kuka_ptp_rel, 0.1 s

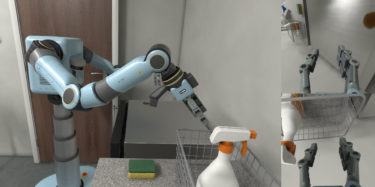R joints 58 41 66 40 -86 -10, 666 -567 1117, 65 1 -76, 6 100 7, 54. L joints 57 11 60 61 -110 17, 622 161 1053, 0 -77 -64, 0 64 -77, 47. Torso joints 451. Camera 451 -1063 1340, 4 95 -30, 100 -3 4

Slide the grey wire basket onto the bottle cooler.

R: PTP_REL {A1 2.16, A2 -3.36, A3 -4.27, A4 -3.58, A5 -1.12, A6 -1.11}
